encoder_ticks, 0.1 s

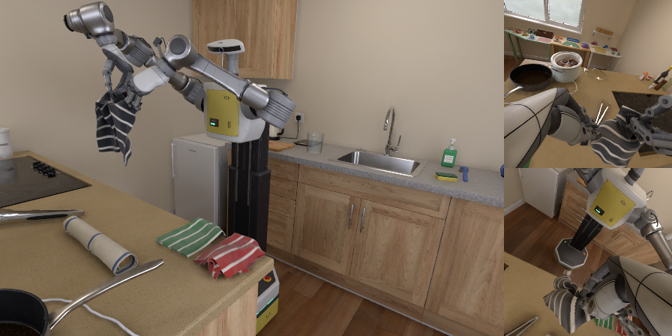R joints 119 27 -105 38 -37 106 42, 669 -10 1345, 38 0 -93, -91 17 -37, 0, tips 18 44 133, 25 59 135, 6 58 134, -11 54 132. L joints 72 59 -38 112 83 -74 94, 666 111 1318, -11 -71 -69, -96 -11 26, 0, tips 17 -44 136, 27 -54 136, 7 -55 136, -11 -52 132. Torso joints 804. Base. Camera 1222 1023 1400, -77 -58 -28, -61 79 4
3396,2358,848,2481,1631,3257,2530,0,18,44,133,25,59,135,6,58,134,-11,54,132,2869,2721,1619,3319,2991,1200,3121,0,17,-44,136,27,-54,136,7,-55,136,-11,-52,132,804,0,0,2048

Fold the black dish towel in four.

3397,2367,849,2491,1629,3257,2531,0,19,54,129,23,51,132,7,57,134,-11,54,132,2955,2702,1603,3240,3078,1102,3050,0,19,-63,128,23,-44,131,6,-50,134,-11,-51,132,804,0,0,2048
